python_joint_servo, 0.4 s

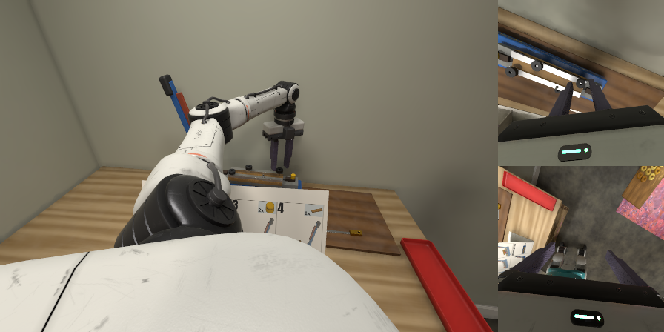R joints 127 14 -85 68 -60 115 -118, 435 -72 460, 0 0 -100, 0 -100 0, 128. L joints 49 86 -43 52 84 -93 -114, 321 739 139, 0 0 -100, 98 19 0, 40. Torso joints 393. Base. Head 80 32. Camera 86 88 564, 15 83 -53, 98 -18 0
right.servo_j([2.216, 0.252, -1.482, 1.180, -1.044, 2.009, -2.064])
right.gripper.move(0.128)
left.servo_j([0.850, 1.494, -0.743, 0.903, 1.463, -1.624, -1.998])
left.gripper.move(0.040)
torso.move(0.393)
base.move(0.000, 0.000, 0.000)
head.move(1.389, 0.560)

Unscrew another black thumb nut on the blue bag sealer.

left.servo_j([0.810, 1.490, -0.761, 0.896, 1.494, -1.576, -2.017])
